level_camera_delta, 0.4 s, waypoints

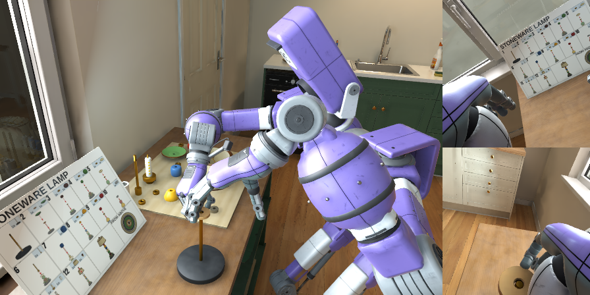R -36 539 692, 28 94 -20, -56 0 -83, 27, tips 16 19 106, 16 77 108, 6 44 64, -10 42 57. L 23 360 475, 0 100 0, 100 0 -9, 96, tips 15 12 123, 21 -106 124, 4 -106 125, -13 -107 122. Base. Camera 722, 1 44 90, 100 -3 0

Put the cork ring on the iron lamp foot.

R500609500495500494485t500503499i500496499m500500500r500500500 L500500500
